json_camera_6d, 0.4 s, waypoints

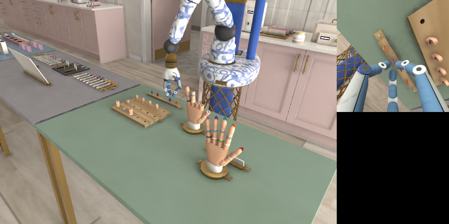R 12 -97 1326, 0 87 49, -98 -11 19, 14, tips 0 -15 147, 13 8 146, -13 7 146. Base. Camera 622, 2 -87 -49
{"arm": {"position": [0.012, -0.097, 1.326], "rotation": [-0.216, 0.473, -0.854, -0.976, -0.108, 0.187], "gripper": 0.014, "thumb": [0.000, -0.015, 0.147], "index": [0.013, 0.008, 0.146], "middle": [-0.013, 0.007, 0.146]}, "base": [0.000, 0.000, 0.000]}

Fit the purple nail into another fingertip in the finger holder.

{"arm": {"position": [0.010, -0.078, 1.337], "rotation": [-0.208, 0.472, -0.857, -0.978, -0.121, 0.171], "gripper": 0.014, "thumb": [0.000, -0.015, 0.147], "index": [0.013, 0.008, 0.146], "middle": [-0.013, 0.007, 0.146]}, "base": [0.000, 0.000, 0.000]}
